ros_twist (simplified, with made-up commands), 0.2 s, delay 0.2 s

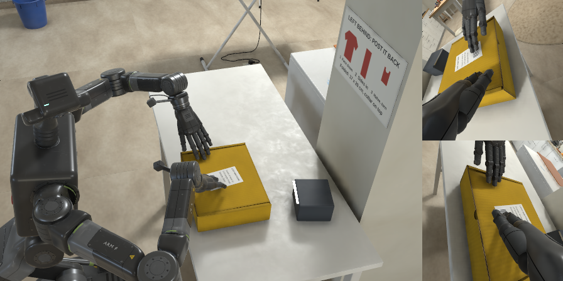R 459 -110 72, -7 -9 -99, 68 73 -11, 30, tips 56 104 74, 27 143 96, 6 154 101, -18 142 101, -40 122 85. L 481 173 72, -3 11 -99, -33 94 11, 30, tips 56 -104 75, 27 -144 97, 5 -153 102, -18 -145 98, -40 -123 86. Base. Camera 256 -1066 1187, 19 73 -66, 97 -25 0

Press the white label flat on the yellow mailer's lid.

right_twist: {linear: {x: -0.052, y: -0.002, z: 0.000}, angular: {x: 0.00, y: 0.00, z: 0.00}}
right_gripper: {position: 0.015}
right_thumb: {thumb_x: 0.000, thumb_y: 0.000, thumb_z: 0.000}
right_index: {index_x: 0.000, index_y: 0.000, index_z: 0.000}
right_middle: {middle_x: 0.000, middle_y: 0.000, middle_z: 0.000}
right_ring: {ring_x: 0.000, ring_y: 0.005, ring_z: -0.006}
right_little: {little_x: 0.000, little_y: 0.000, little_z: 0.000}
left_twist: {linear: {x: 0.000, y: 0.000, z: 0.000}, angular: {x: 0.00, y: 0.00, z: 0.00}}
left_gripper: {position: 0.015}
left_thumb: {thumb_x: 0.000, thumb_y: 0.000, thumb_z: 0.000}
left_index: {index_x: 0.000, index_y: 0.000, index_z: 0.000}
left_middle: {middle_x: 0.000, middle_y: 0.000, middle_z: 0.000}
left_ring: {ring_x: 0.000, ring_y: 0.000, ring_z: 0.000}
left_little: {little_x: 0.000, little_y: 0.000, little_z: 0.000}
cmd_vel: {linear: {x: 0.000, y: 0.000}, angular: {z: 0.00}}
